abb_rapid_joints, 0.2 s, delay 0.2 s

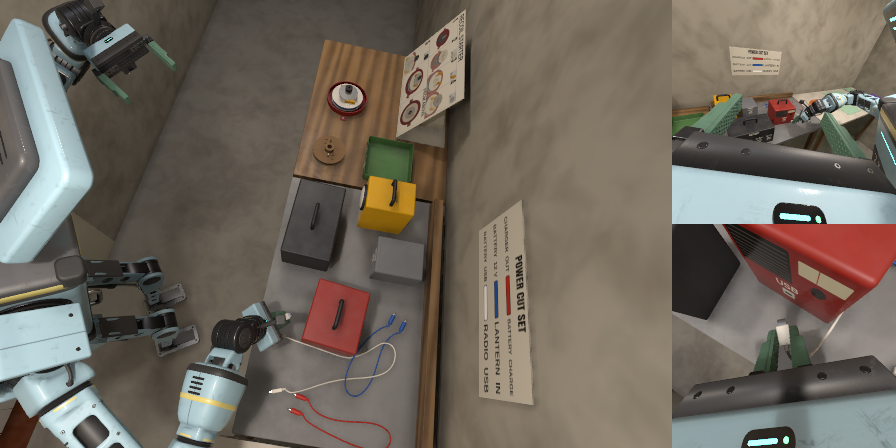R joints 70 74 -66 126 -139 60 56, 484 -335 880, 58 5 -81, 8 -100 0, 17. L joints 71 60 -6 131 -69 52 -8, 404 184 1291, 40 -91 -8, -92 -40 -6, 110. Torso joints 435. Base. Camera 459 -467 1912, 26 30 -92, 90 -43 11
T_ROB_R: MoveAbsJ [70.3,73.8,-65.6,126.1,-138.5,59.6,56.3], vmax, fine, tool0;
T_ROB_R: g_MoveTo 16.6;
T_ROB_L: MoveAbsJ [70.9,60.5,-5.9,130.5,-68.6,51.7,-7.5], vmax, fine, tool0;
T_ROB_L: g_MoveTo 110.0;
Set_torso [435.1];
Set_base [0.0,0.0,0.0];

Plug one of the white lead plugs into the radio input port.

T_ROB_R: MoveAbsJ [69.7,64.4,-64.2,125.2,-146.8,76.7,75.1], vmax, fine, tool0;
T_ROB_R: g_MoveTo 0.0;
T_ROB_L: MoveAbsJ [70.8,60.5,-5.8,130.5,-68.6,51.7,-7.6], vmax, fine, tool0;
Set_base [0.0,-0.1,0.0];
